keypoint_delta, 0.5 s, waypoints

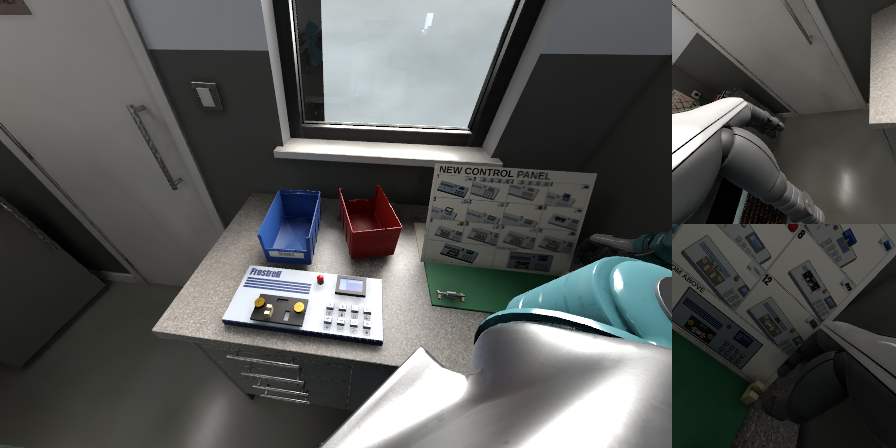R 667 490 385, -1 100 0, 21 0 98, 17, tips 15 24 124, 15 70 126, 7 43 74. L -486 215 30, 0 100 0, 60 0 -80, 96, tips 15 12 123, 21 -106 124, 4 -106 125. Base. Head -37 41. Camera 566, 0 66 75, 100 0 0

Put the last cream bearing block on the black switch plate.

R492541503503499504502499495t500501500i500500500m500500500 L500500500
